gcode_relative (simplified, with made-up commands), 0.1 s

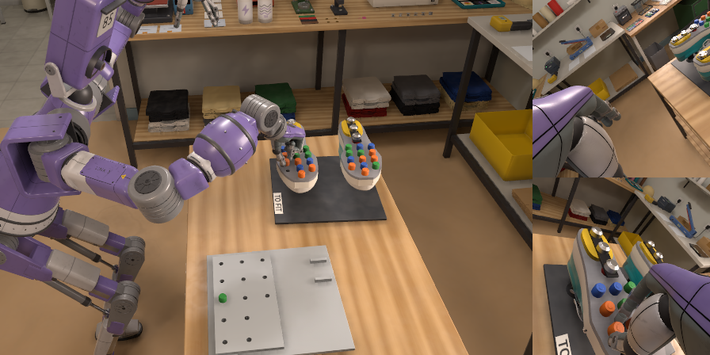R 641 -146 159, 2 2 -100, 74 67 3, 4, tips 15 34 123, 17 61 126, 7 45 63, -10 43 56. L 420 330 358, 0 0 -100, -100 0 0, 96, tips 15 12 123, 21 -106 124, 4 -106 125, -13 -107 122. Base. Camera 494 -1205 911, 7 79 -60, 100 -10 -1

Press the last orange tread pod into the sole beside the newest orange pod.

T1 G91 G1 X-0.4 Y-1.0 Z6.0 A-0.1 B0.1 C-0.1 S4.6
T1 M100 (thumb) -0.6 -1.2 -0.2
T1 M100 (index) 0.3 1.3 -0.2
